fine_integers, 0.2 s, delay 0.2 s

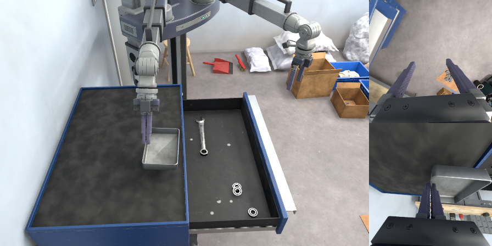R 589 -752 1039, 36 -45 -82, 75 66 -3, 2. L 774 -57 996, 0 0 -100, 0 100 0, 80. Camera 1130 -1136 1720, -51 53 -68, 73 68 -1
58868,-75168,103922,10467,23451,-3747,236,77427,-5696,99591,-9,31413,16,8000

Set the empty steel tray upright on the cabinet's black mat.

50269,-82726,103929,11429,22977,-3692,43,77422,-5697,99623,-8,31404,5,8000
